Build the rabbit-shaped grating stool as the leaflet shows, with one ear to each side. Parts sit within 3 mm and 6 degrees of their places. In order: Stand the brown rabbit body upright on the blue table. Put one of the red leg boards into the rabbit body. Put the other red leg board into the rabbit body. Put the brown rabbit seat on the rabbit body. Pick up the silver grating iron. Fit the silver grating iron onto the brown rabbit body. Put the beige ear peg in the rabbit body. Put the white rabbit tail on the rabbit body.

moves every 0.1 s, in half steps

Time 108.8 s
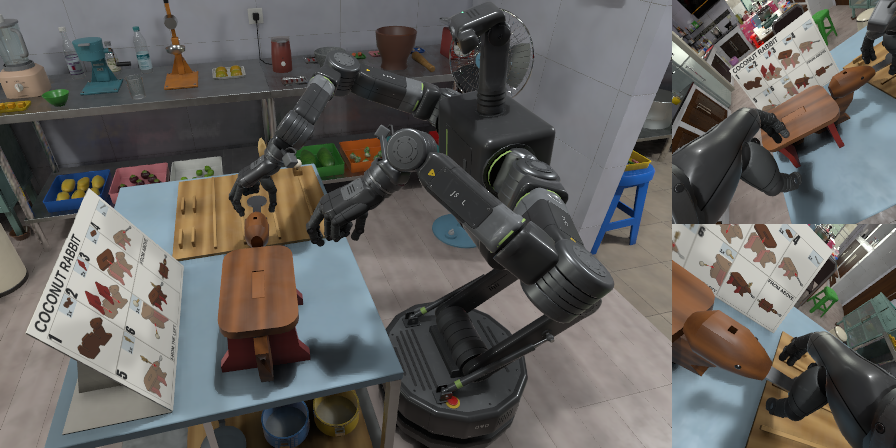C536 R447653482497600497401497486058t515510625i523583626m506583625r490541563l478540557e501595562 L498628420491599511598507519052t515487624i524419625m507420625r490460566l478460559e582614373

Rr500500502
R501482506r500500502l501500502
R501454513
R500434535498508501500r500499501
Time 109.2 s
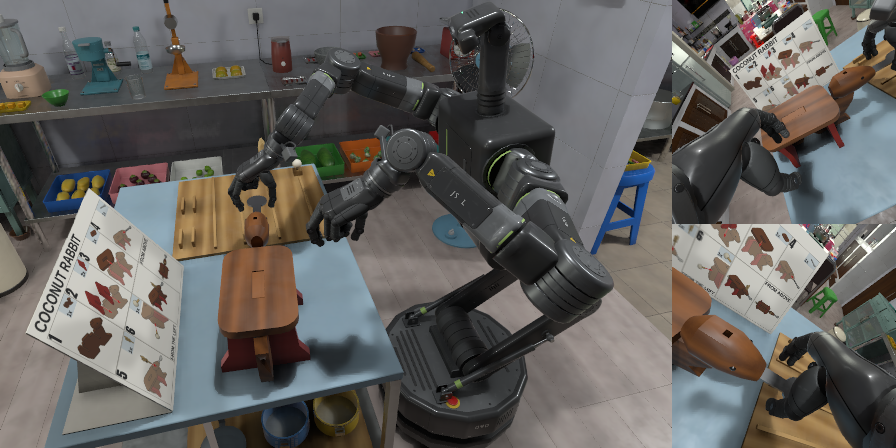C536 R447650483497600497401497486058t515510625i523583626m506583625r490541565l479540559e501594563 L498628420491599511598507519052t515487624i524419625m507420625r490460566l478460559e582614373

R497434565497522502500r500499501e516464542
R495452596495538503500e517466555
R493474616493550504500e518474564
R491490625490556503500e516486570
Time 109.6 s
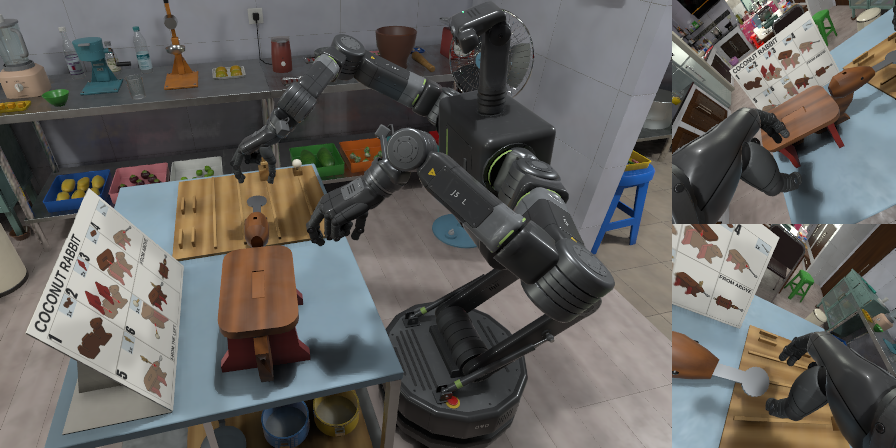C536 R446641501494600494401494512058t515510625i523583626m506583625r490540566l479540559e504588573 L498628420491599511598507519052t515487624i524419625m507420625r490460566l478460559e582614373

R488498628490558503500e517492567
R490496627490558503500
R490498627491558505500
R490496627491558505500
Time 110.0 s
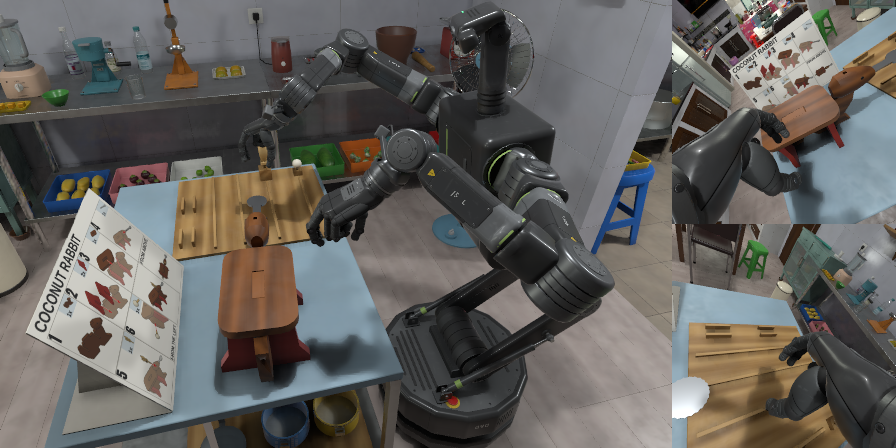C536 R444640525488599491413494549058t515510625i523583626m506583625r490540566l479540559e508587587 L498628420491599511598507519052t515487624i524419625m507420625r490460566l478460559e582614373

R490496627493558504500e519502551
R490496627492558502500e521502550
R490498627490558503500e522502548
R492498626491558505500
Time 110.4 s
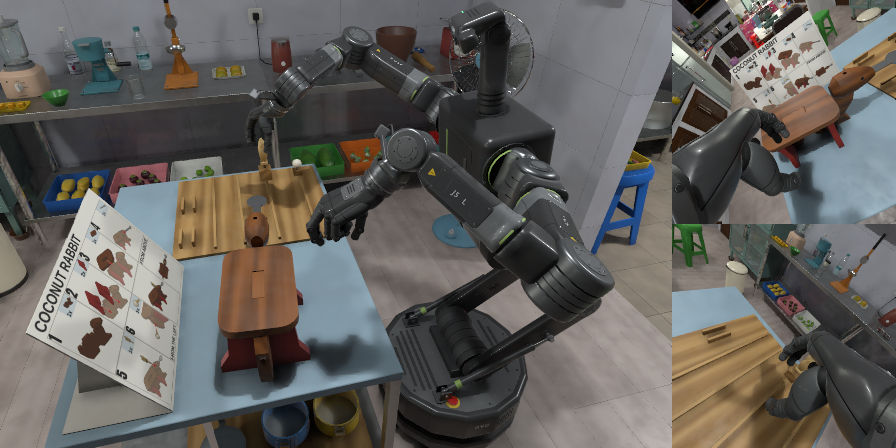C536 R442640549481598491438496578058t515510625i523583626m506583625r490540566l479540559e512588597 L498628420491599511598507519052t515487624i524419625m507420625r490460566l478460559e582614373

R492498626491560505500
R489500626493556504500
R488504624492552502500
R488514612495542503500e516516535
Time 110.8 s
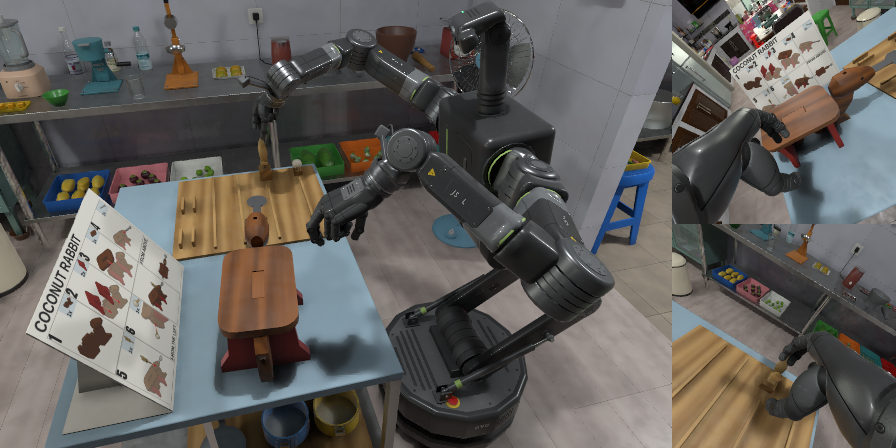C536 R439641573476597493470500595058t515510625i523583626m506583625r490540566l479540559e516591606 L498628420491599511598507519052t515487624i524419625m507420625r490460566l478460559e582614373

R487524592497524502500
R489524560
R495516531500502500500
hold
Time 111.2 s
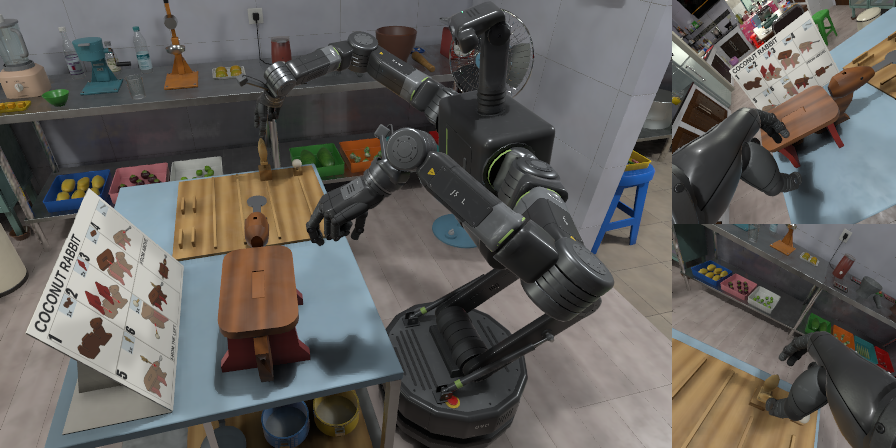C536 R437645584475597494477500597058t515510625i523583626m506583625r490540566l479540559e518594611 L498628420491599511598507519052t515487624i524419625m507420625r490460566l478460559e582614373

hold
hold
hold
R503524501
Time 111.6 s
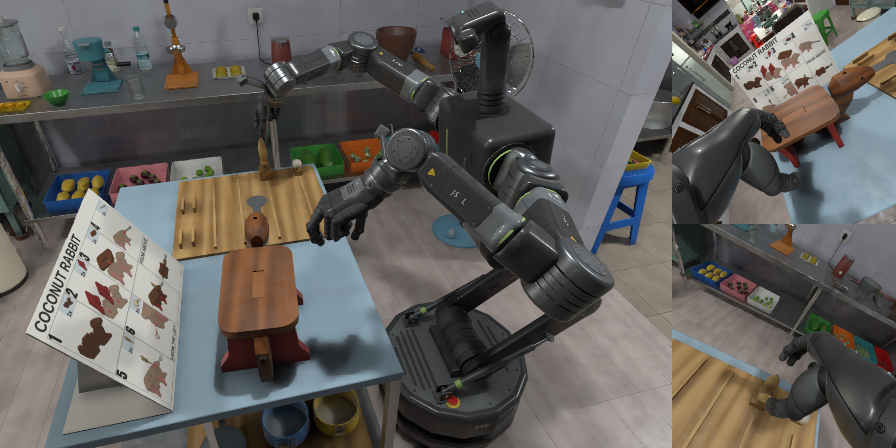C536 R438645584475597494477500597058t515510625i523583626m506583625r490540566l479540559e518594611 L498628420491599511598507519052t515487624i524419625m507420625r490460566l478460559e582614373

R503552501501498502500
R503570501
R502566499e493518500
R503560501e491516496
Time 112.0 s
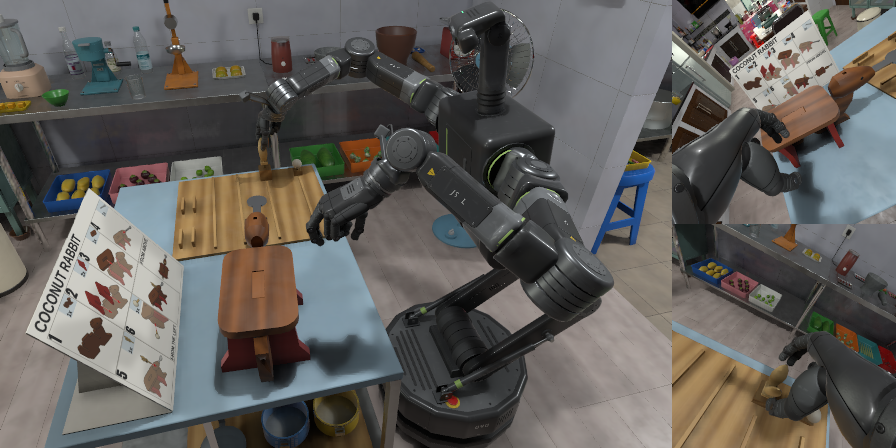C536 R437658584474596494476500597058t515510625i523583626m506583625r490540566l479540559e517599611 L498628420491599511598507519052t515487624i524419625m507420625r490460566l478460559e582614373

R503550501
R503532501
hold
hold
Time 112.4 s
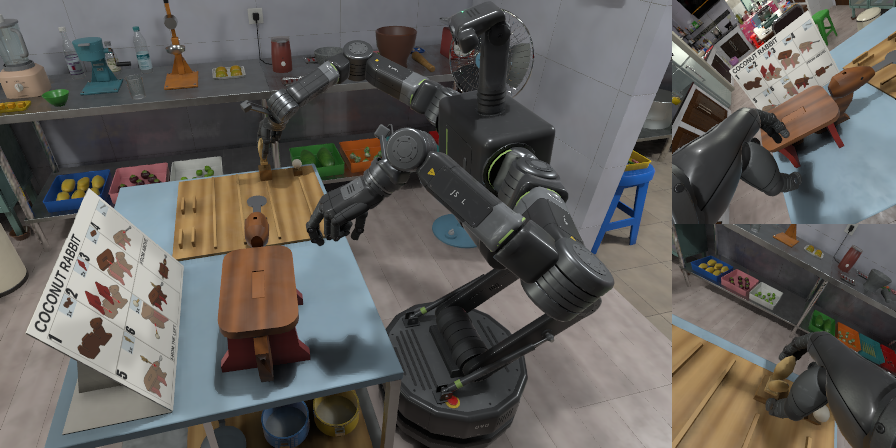C536 R438664584474596494476500597058t515510625i523583626m506583625r490540566l479540559e516601611 L498628420491599511598507519052t515487624i524419625m507420625r490460566l478460559e582614373

hold
Rt500503500i500498500m500497500
R501498502t500505500i500495500m500495500
hold
Rt500504500i500495500m500495500
Rt500504500i500495500m500495500
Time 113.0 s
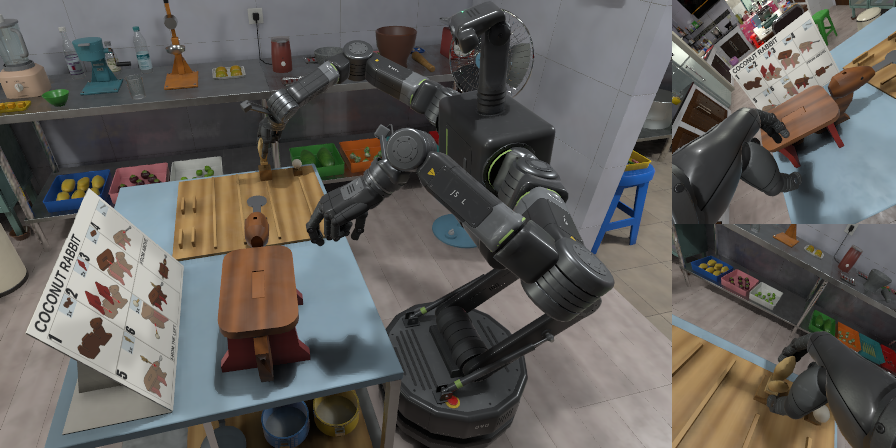C536 R437664584474596494476500597048t515515625i523578626m506578625r490540566l479540559e516601611 L498628420491599511598507519052t515487624i524419625m507420625r490460566l478460559e582614373

Rt500504500i500495500m500495500
Rt500504500i500494500m500495500
Rt500504500i500494500m500495500
Rt500505500i500494500m500495500
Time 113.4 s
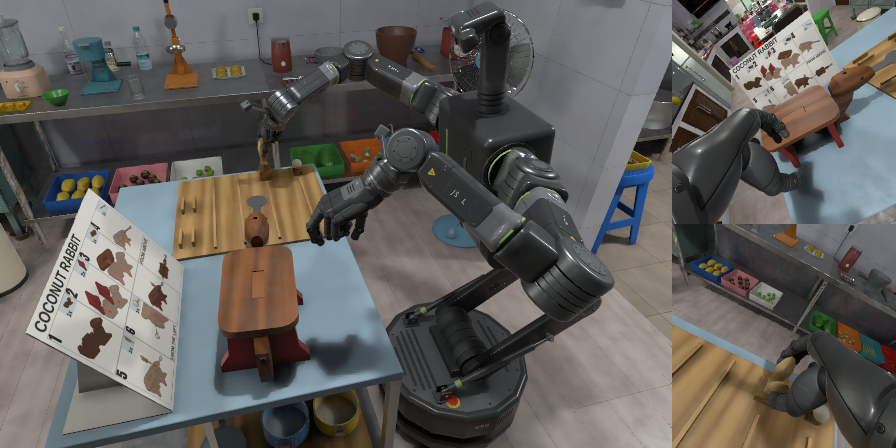C536 R438664584474596494476500597037t515519625i523571626m506571625r490540566l479540559e516601611 L498628420491599511598507519052t515487624i524419625m507420625r490460566l478460559e582614373

Rt500505500i500494500m500495500
Rt500500499i500499499m500495500
Rt501508498i500495498m500498499
Rt502523494i499489497m500493497r500501498l500500498
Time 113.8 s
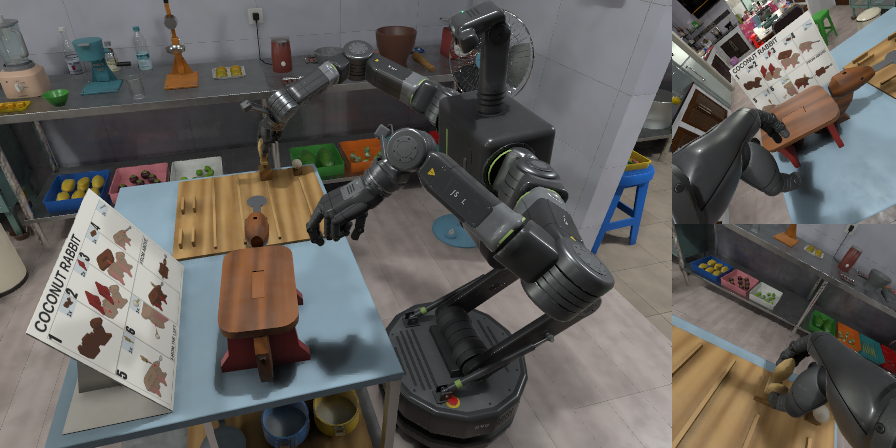C536 R438664584474596494476500597034t515519625i524569626m506568626r490540566l479540559e516601611 L498628420491599511598507519052t515487624i524419625m507420625r490460566l478460559e582614373

Rt503535489i498484495m500487494r500500497
Rt504536488i498482495m500485494r500500497l501500497
Ri497481494m500484493r500500497
R500492500r500500497l501500498
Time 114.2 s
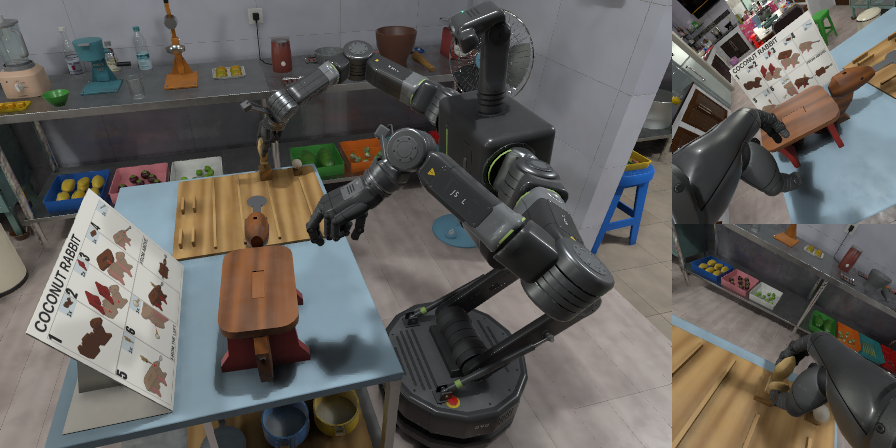C536 R438664584474596494476500597030t515523624i524568625m506568625r490540563l479540557e516601611 L498628420491599511598507519052t515487624i524419625m507420625r490460566l478460559e582614373

R500472500r500500497l500500498
R501448502r500500497l500500498
R503430501
R503422501m499484494r500501497l500501498
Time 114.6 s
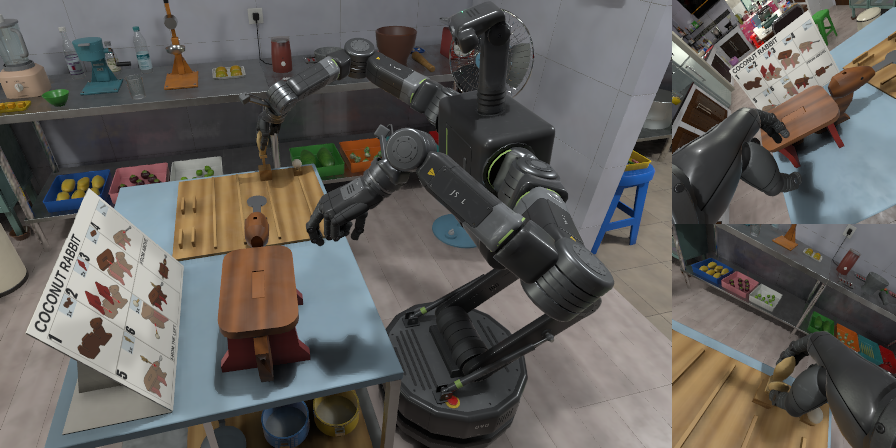C536 R437658584474596494476500597030t515523624i523568625m507568625r491540559l479540554e517599611 L498628420491599511598507519052t515487624i524419625m507420625r490460566l478460559e582614373

R503406493502498499500e509464492
R504394484502492499500e511454487
R506396452500480500500i498481494r499501499l500501499
R509412422500470500500
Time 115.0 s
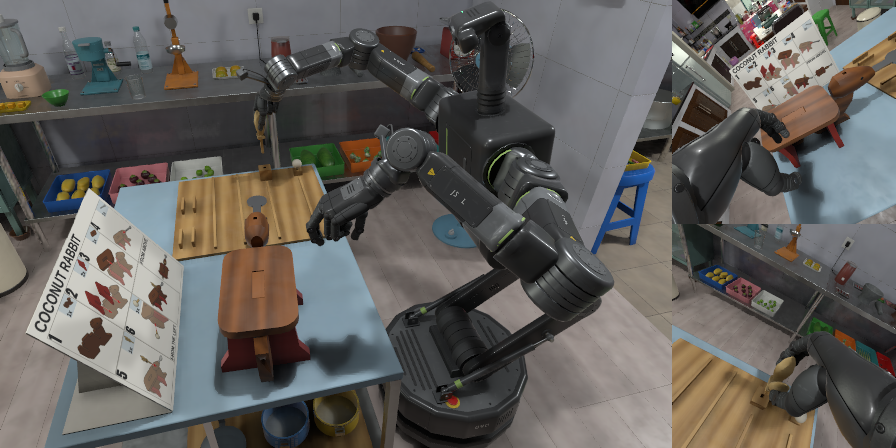C536 R438640582475597494473499596030t515523624i523568625m507568625r491541557l479541552e519591609 L498628420491599511598507519052t515487624i524419625m507420625r490460566l478460559e582614373

R512436395500460500500
R513456382500456500500r500501499l500500499e490472464
R515468377500452500500e489476462
R515468377500452500500e488478461
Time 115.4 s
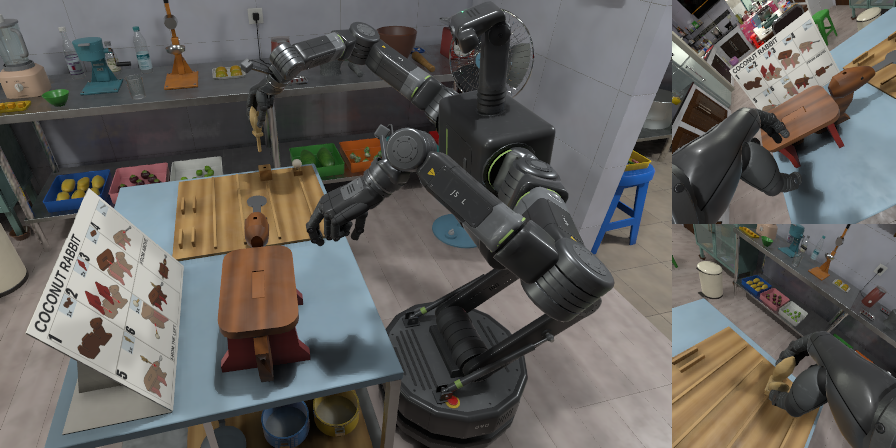C536 R440628558478597487446499584030t515523624i524568625m507568625r490542556l478542551e517586603 L498628420491599511598507519052t515487624i524419625m507420625r490460566l478460559e582614373

R515468377498452501500e486482457
R515468377498452501500e486480453
R515470377498452501500
R513468378500452500500
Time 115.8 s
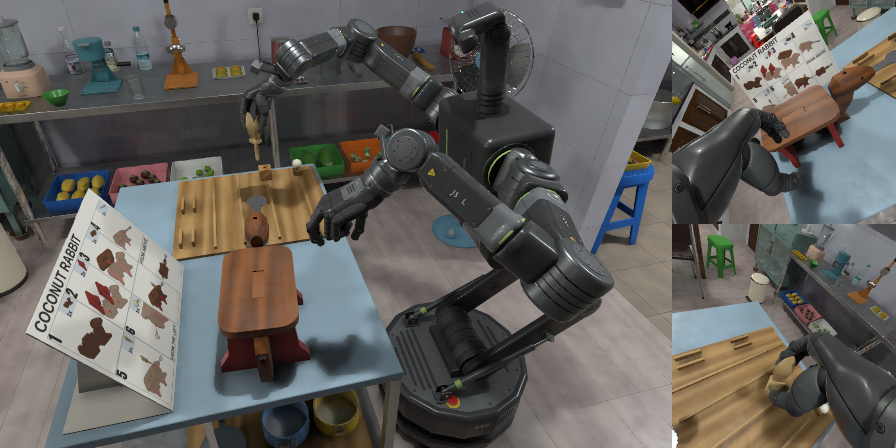C536 R442623537482597481425499566030t515523624i524568625m507568625r490542556l478541551e514582594 L498628420491599511598507519052t515487624i524419625m507420625r490460566l478460559e582614373

R513470378499452498500
R513470378497452499500e483492440
R514470380498452501500e486490438
R514468380498452501500e486494434
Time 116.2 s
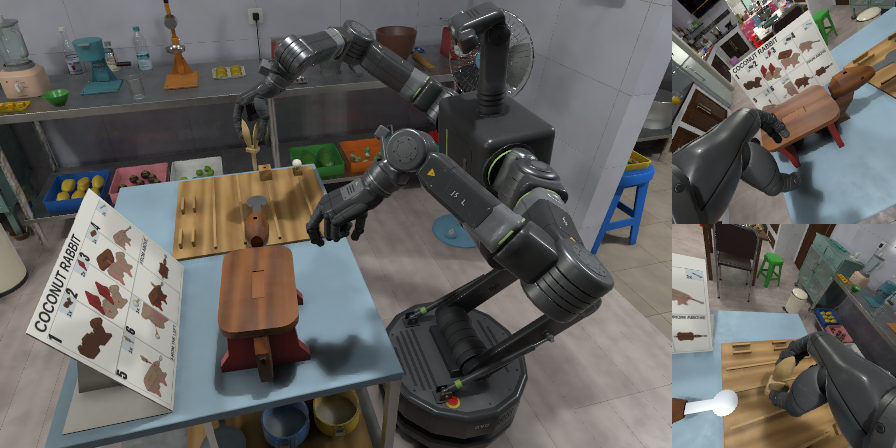C536 R444617513490597476408500539030t515523624i524568625m507568625r490542556l478541551e510580582 L498628420491599511598507519052t515487624i524419625m507420625r490460566l478460559e582614373

R514468380498452501500e483502429
R513470378498454501500e486504422
R512472381498454501500e487506417
R514476380498456501500t505535487r500501500e491510412
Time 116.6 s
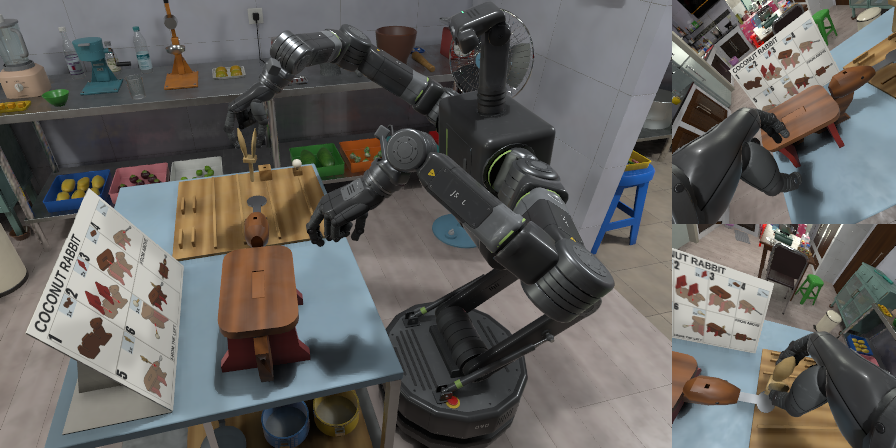C536 R446612489498597474400500508030t515523624i524568625m507568625r490542556l478541551e508581567 L498628420491599511598507519052t515487624i524419625m507420625r490460566l478460559e582614373

R516490387498464501500e495512414
R519508393498474501500
R519524411
R517530431498496501500
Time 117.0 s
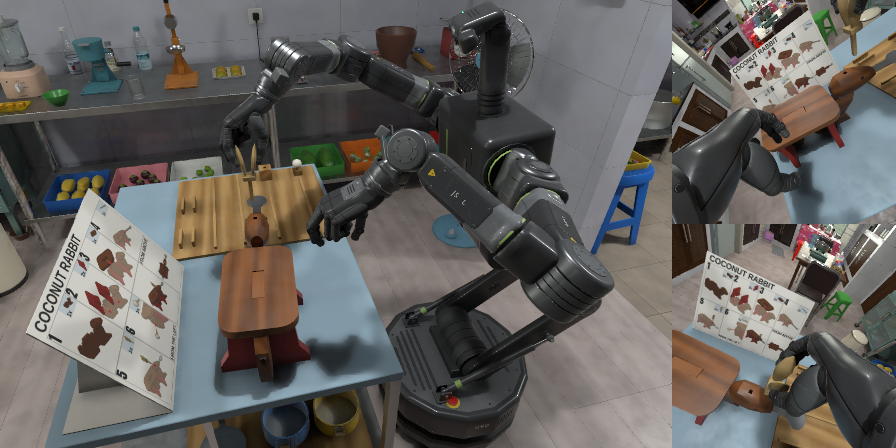C536 R450612465504597475401500485030t516523624i524568625m507568625r490543556l478541551e507583551 L498628419491599511598507519052t515487624i524419625m507420625r490460566l478460559e582614373

R511522461
hold
hold
hold
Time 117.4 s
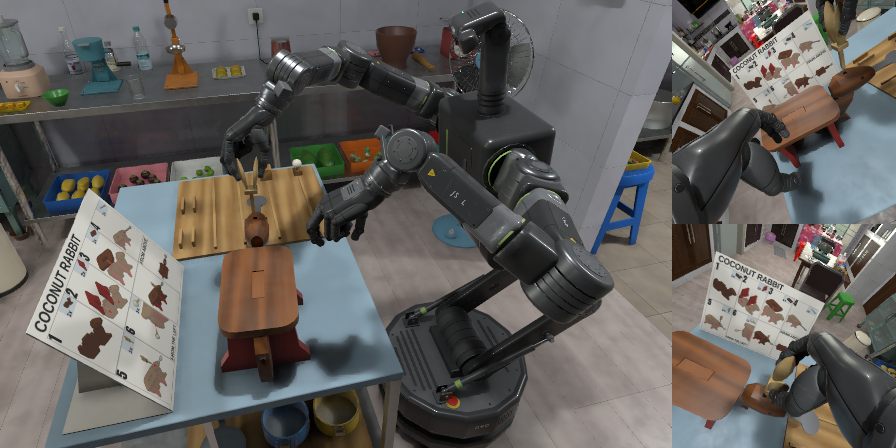C536 R451615459504597474401500485030t516523624i524568625m507568625r490543556l478541551e507585547 L498628420491599511598507519052t515487624i524419625m507420625r490460566l478460559e582614373

hold
hold
R502498503
hold
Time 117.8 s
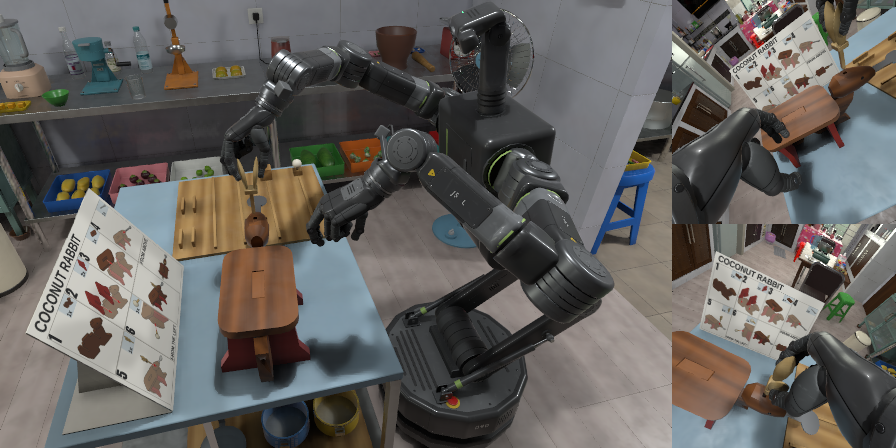C536 R451615459503596474401499485030t516523624i524568625m507568625r490543556l478541551e507585547 L498628420491599511598507519052t515487624i524419625m507420625r490460566l478460559e582614373

hold
R500504504499500498500
R500510504500500496500
R500514504
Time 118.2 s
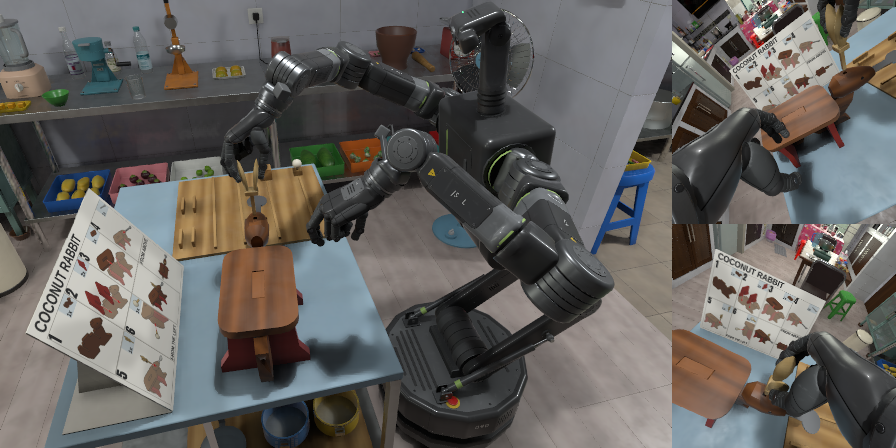C536 R451617460505596474401501485030t516523624i524568625m507568625r490543556l478541551e506586547 L498628420491599511598507519052t515487624i524419625m507420625r490460566l478460559e582614373

R499512503
R501510502
R502510503
R502512503
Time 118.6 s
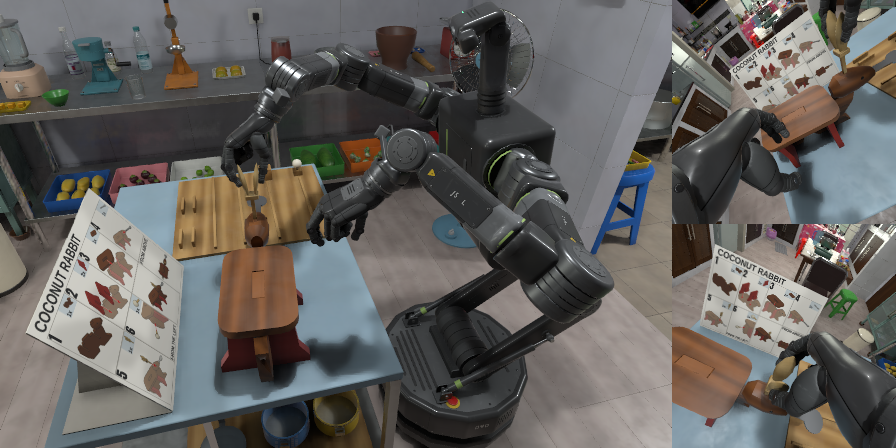C536 R451619460505596474401501485030t516523624i524568625m507568625r490543556l478541551e506587548 L498628420491599511598507519052t515487624i524419625m507420625r490460566l478460559e582614373

R502514503
R502510503
hold
hold
hold
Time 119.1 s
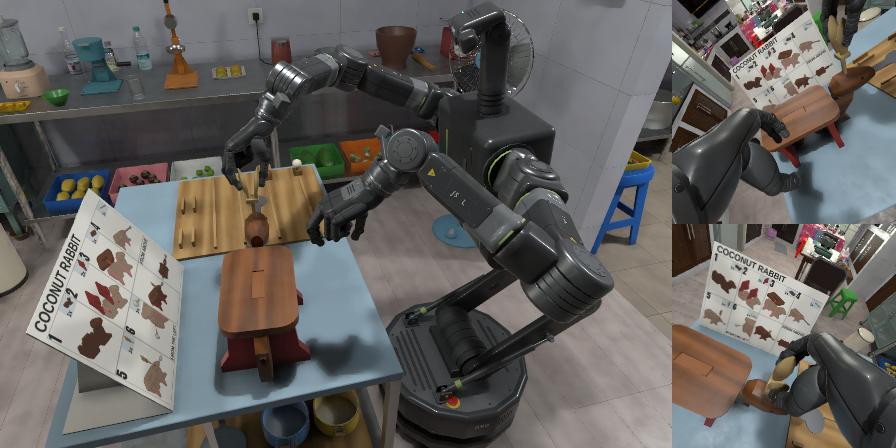C536 R451621460505596474401501485030t516523624i524568625m507568625r490543556l478541551e505588548 L498628420491599511598507519052t515487624i524419625m507420625r490460566l478460559e582614373

R503516501
R503534501500502500500e496506498
R503548501502502499500
R503542501
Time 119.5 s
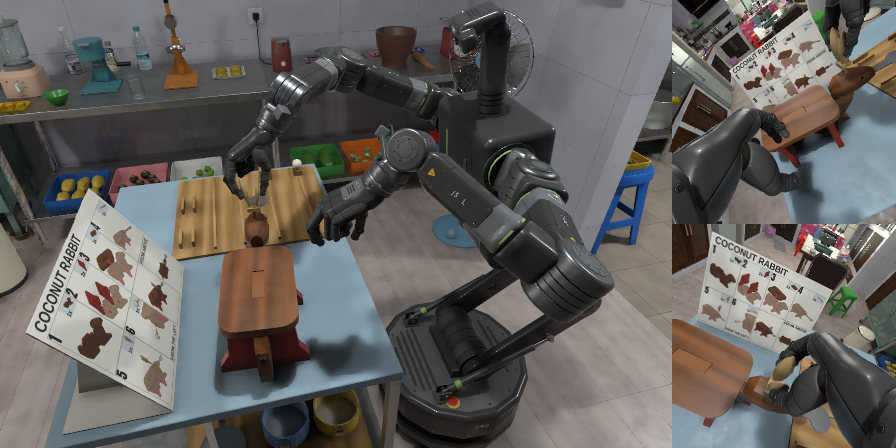C536 R451627459505596474401502486030t516523624i524568625m507568625r490543556l478541551e504589549 L498628420491599511598507519052t515487624i524419625m507420625r490460566l478460559e582614373

R503536501
R502526503
R502514503
hold
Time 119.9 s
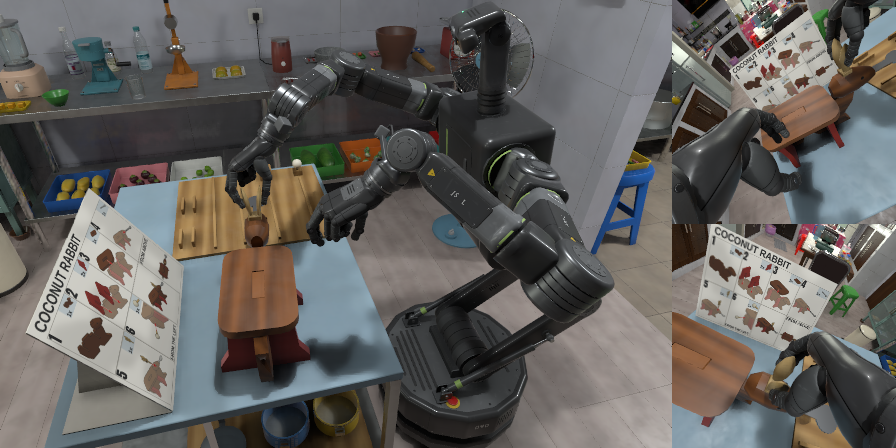C536 R451633459505597474401502486030t516523624i524568625m507568625r490543556l478541551e503591549 L498628420491599511598507519052t515487624i524419625m507420625r490460566l478460559e582614373

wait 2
Rt503526492i498486496m499487495
Rt501509498i499495499m500496499
Rt500499500i500501500m500501500
Rt500499500i500501500
Rt500499500i500502500m500502500
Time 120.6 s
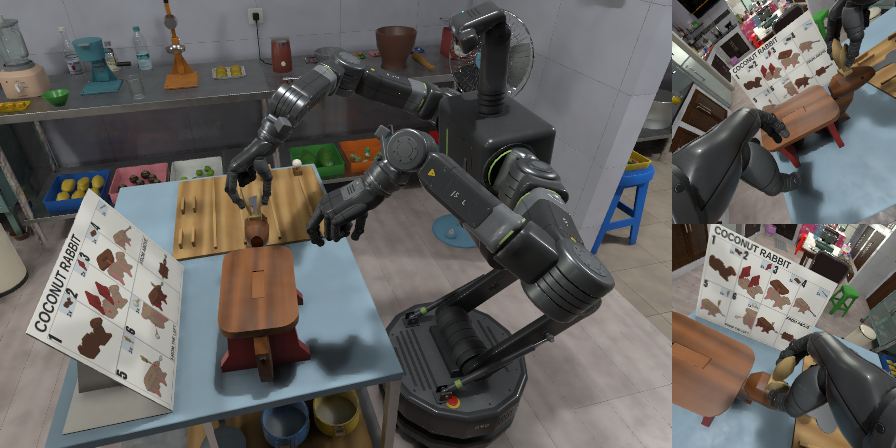C536 R451633459506597475401502486034t516520624i524570625m507569625r490543556l478541551e503592549 L498628420491599511598507519052t515487624i524419625m507420625r490460566l478460559e582614373

Rt500499500i500502500m500502500
Rt500495500i500506500m500506500r500499501l500499501
Rt500491500i500510500m500511500r500500503l501498503
Rt500490500i499511500m500511500r500499504l501498505
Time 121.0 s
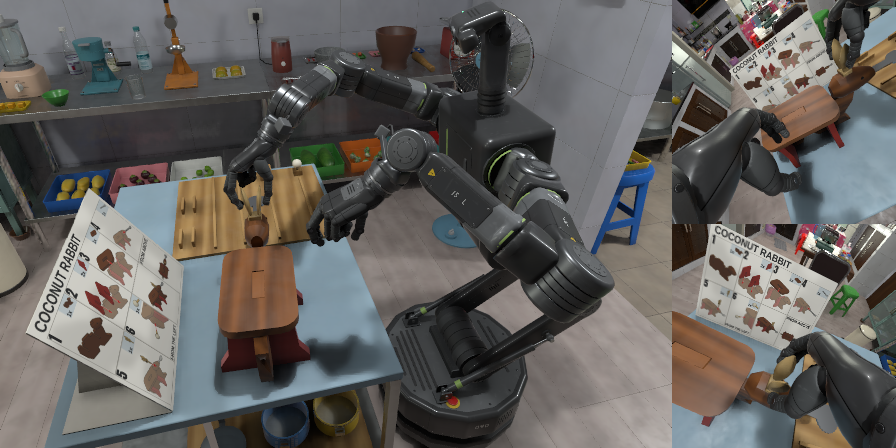C536 R451633459506597475401502486045t516516624i524576626m507576625r490542557l478540552e503592549 L498628420491599511598507519052t515487624i524419625m507420625r490460566l478460559e582614373

Rt500494500r500498507
hold
Rr500499504l500500502
R502492503r500500502
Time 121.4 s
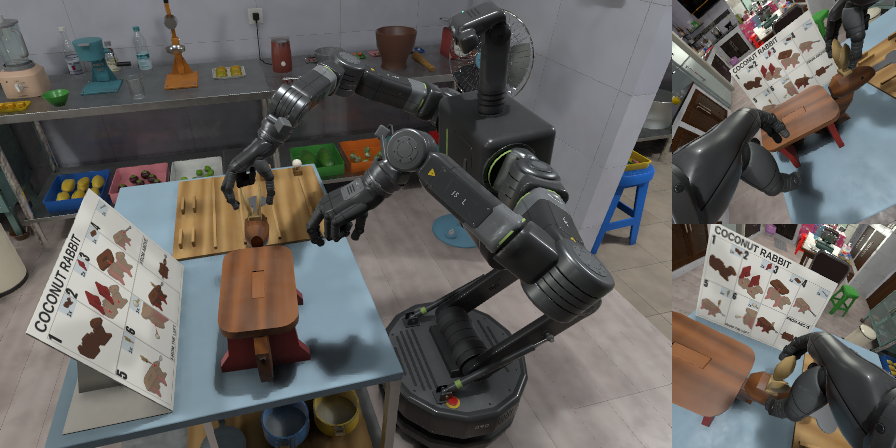C536 R451633459506597475401502486058t515510624i523583625m507583625r490540564l479539556e503592549 L498628420491599511598507519052t515487624i524419625m507420625r490460566l478460559e582614373

R499470510r500500502l500500502
R498442520
R499422533500502500500l500500502
R501420548e512466528
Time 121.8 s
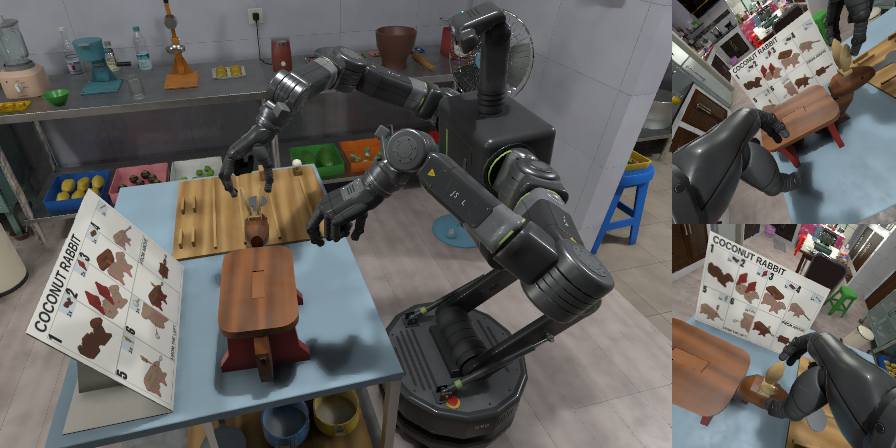C536 R450624462506597474401502486058t515510624i523583625m507583625r490540566l478539558e504588551 L498628420491599511598507519052t515487624i524419625m507420625r490460566l478460559e582614373

R503442575500506504500e511464561
R509472600502508508500
R513496618502510508500
R513506623502510508500
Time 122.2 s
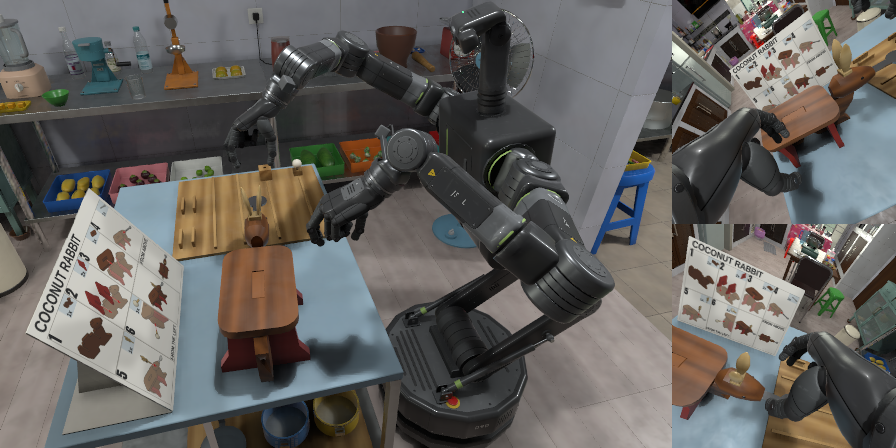C536 R451617479500597475400498491058t516510624i523583625m507583625r490540566l478539559e506583567 L498628420491599511598507519052t515487624i524419625m507420625r490460566l478460559e582614373

R513508623502510508500e518498611
R514506620502510508500e527496607 L500498504
R514506620502510508500 L488492523493508504500
R514508620502510508500 L475486548487514510500
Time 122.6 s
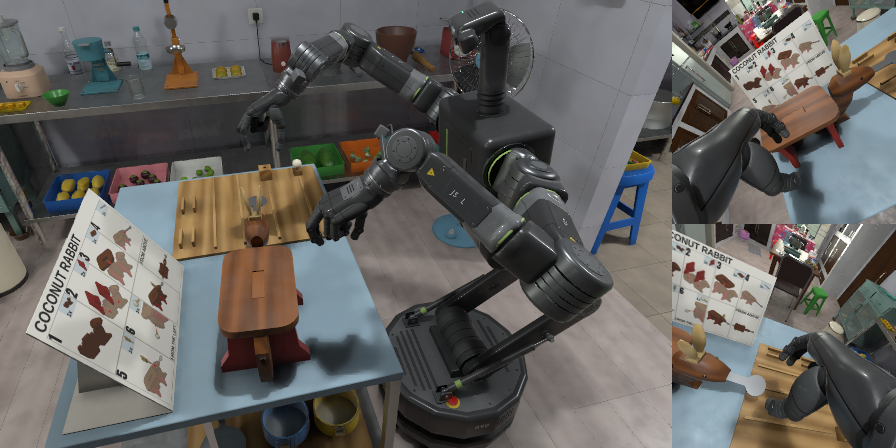C536 R454619502493597476400492498058t516510624i523583625m507583625r490540566l478539559e511583588 L497628421490599510598508517052t515487624i524419625m507420625r490460566l478460559e581613373

R511510624504510507500 L461482575480522514500
R511510624504510507500e543518595 L454480586478526518500
R513508623505510509500 L451480590476528519500
R515508622503510510500 L453480589475528520500e424478536
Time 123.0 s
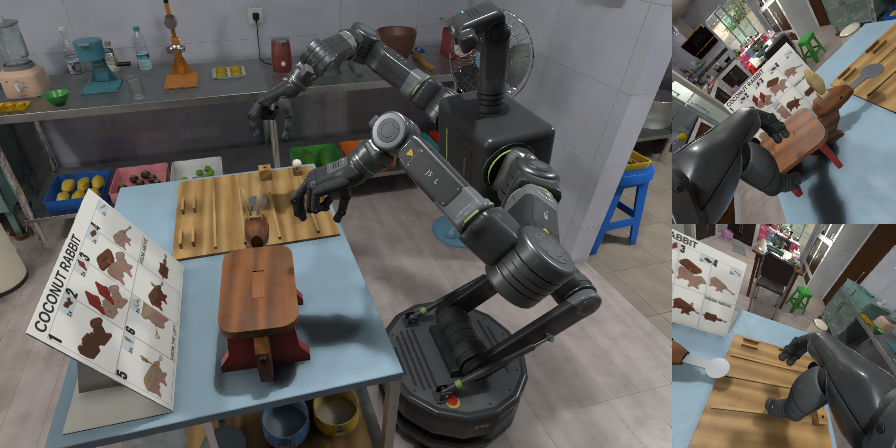C536 R455621525486597479401486504058t515510624i523583625m507583625r490540566l478539559e519587607 L488624435481598499598519499052t515487624i524419625m507420625r490460566l478460559e567611378

R516508619502512508500 L453480589475528520500e428476539
R514508620502512508500 L453480589475528520500e430478542
R512506621502510508500 L453480589476528519500e432480546
R513508618502510508500 L454482586478526518500e436482548
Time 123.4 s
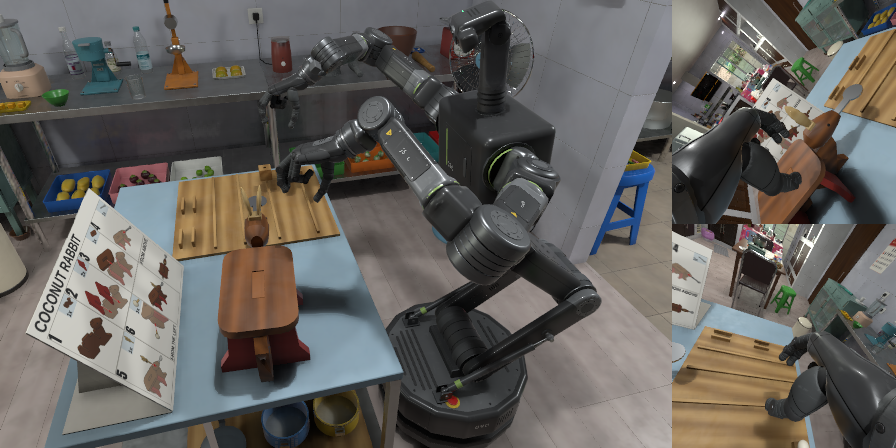C536 R458623548479596482403481511058t516510624i523583625m507583625r490540566l478539559e530595623 L478621452467594488593529478052t515487624i524419625m507420625r490460566l478460559e554606386

R513510618504510507500 L458482577480524517500
R515508617505510509500 L466484560483520515500
R515508617505510509500 L481490535490512511500
R515506615503510510500
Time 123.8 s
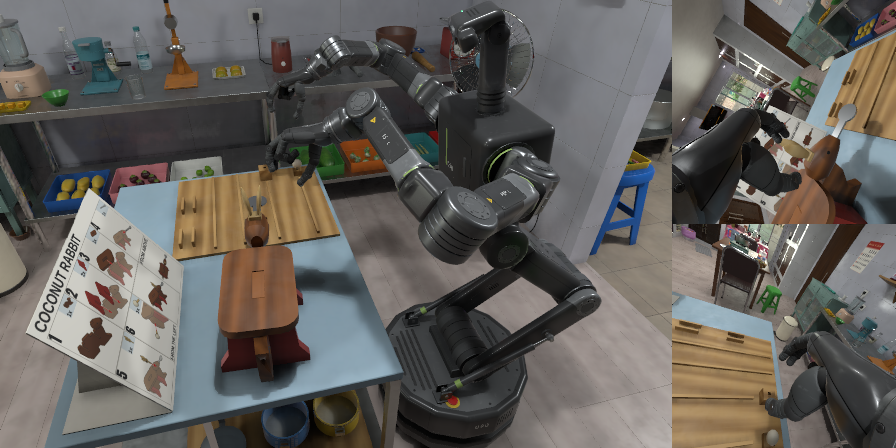C536 R460625569473595485404476516058t515510624i523583625m507583625r490540566l478539559e544607635 L471618464458589482586534463052t515487624i524419625m507420625r490460566l478460559e545604394

R513504599502510508500
R511504580501508506500
R505502546
hold
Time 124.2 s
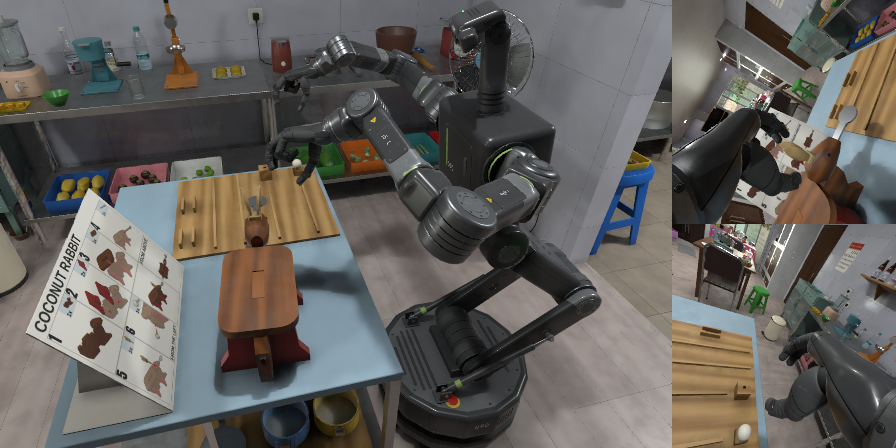C536 R462626588468594488407471522058t515510624i523583625m507583625r490540566l478539559e554616640 L471618465456588482586535462052t515487624i524419625m507420625r490460566l478460559e545604394

hold
hold
hold
hold
hold
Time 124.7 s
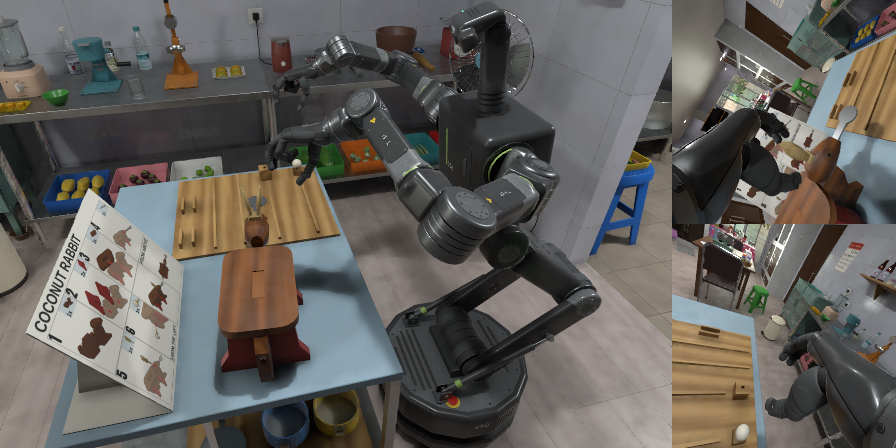C536 R461626588468594488407471522058t515510624i523583625m507583625r490540566l478539559e554616640 L471618464456588482586535462052t515487624i524419625m507420625r490460566l478460559e545604394

R504496495 L504498495
hold
hold
hold
hold
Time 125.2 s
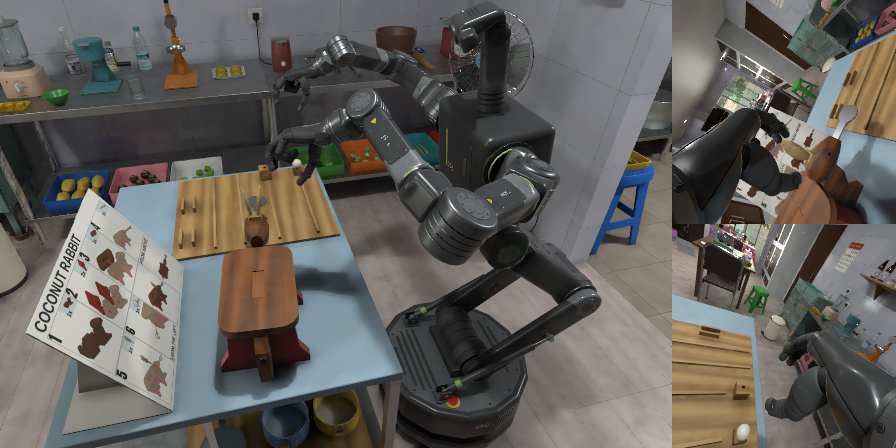C536 R462626588468594488407471522058t515510624i523583625m507583625r490540566l478539559e554616640 L471618464456588482586535462052t515487624i524419625m507420625r490460566l478460559e545604393

B500500497
B500501489
B501501476
L502498496 B502502461
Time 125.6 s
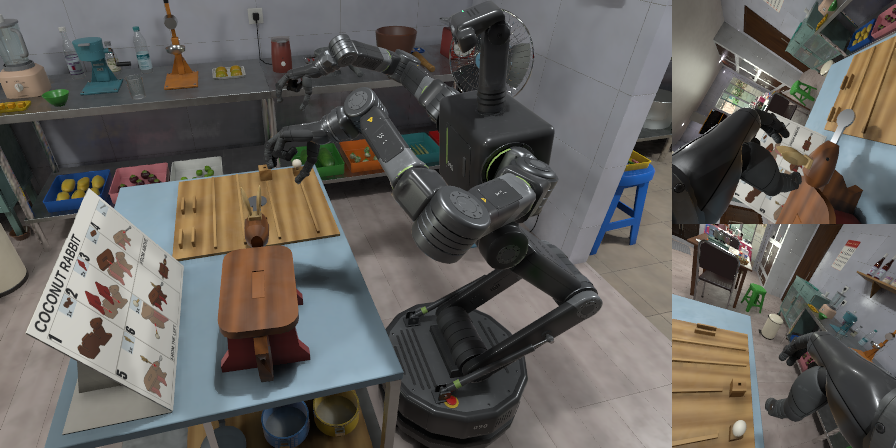C536 R463626591468594489407471524058t516510624i523583625m507583625r490540566l478539559e558615642 L470618467456588483585535460052t515487624i524419625m507420625r490460566l478460559e541604395

B502503449
B502503439
L503498498 B502503432
B503504426
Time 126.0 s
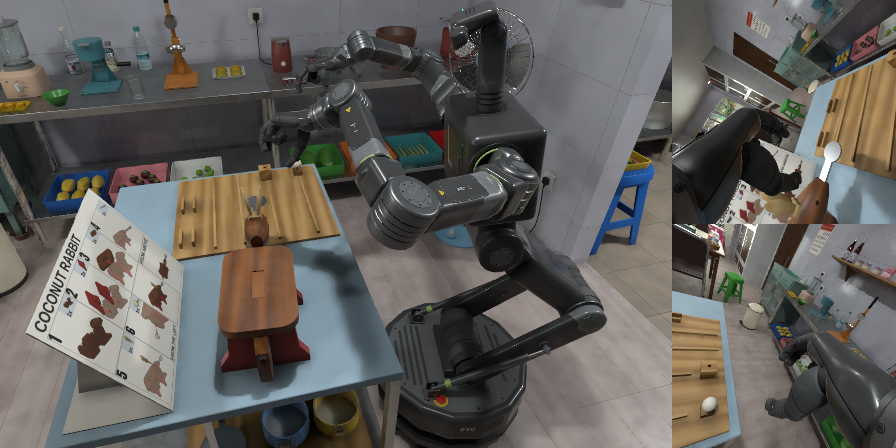C536 R479626613466594495413471540058t515510624i523583625m507583625r490540566l478539559e580616645 L463618489454588491576535445052t515487624i524419625m507420625r490460566l478460559e522604405

B503504423
B503504424
B502504427
B502503434
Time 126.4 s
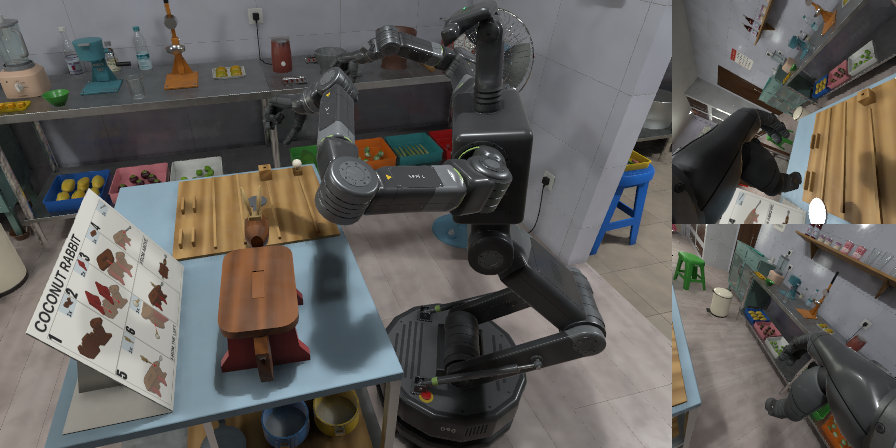C536 R501626633466594502423471556058t515510624i523583625m507583625r490540566l478539559e610616645 L461618515453588501564535431052t515487624i524419625m507420625r490460566l478460559e500604423

B502503441
B502503451
B501502464
B501501477
